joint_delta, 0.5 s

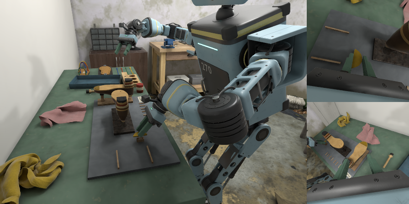R joints 123 87 -92 109 -63 55 -31, 492 -380 281, 51 56 -66, 74 -68 -1, 55. L joints 95 36 -101 125 -151 85 98, 469 119 58, 62 0 -79, 1 -100 1, 27. Torso joints 449. Base. Camera 574 749 501, -22 -87 -44, -97 24 1

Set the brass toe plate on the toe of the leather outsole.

R498500498499500498498500 L585501572545630562475492 T501 B500500500
